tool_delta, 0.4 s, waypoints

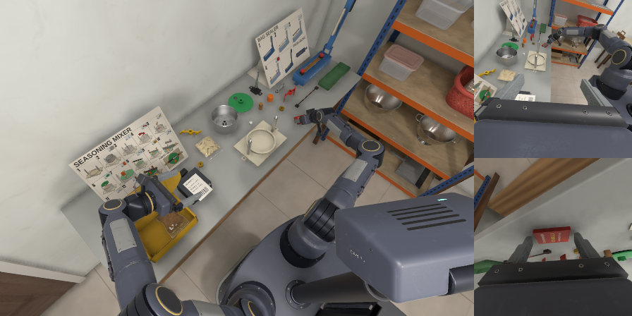R 408 1127 892, -21 82 53, -93 -1 -35, 81. L -135 755 329, 69 42 59, 69 -14 -71, 110. Base. Camera 1151, 3 87 49, 100 -4 0

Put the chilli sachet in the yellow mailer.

R501499510501500500492 L500500500 B500500500
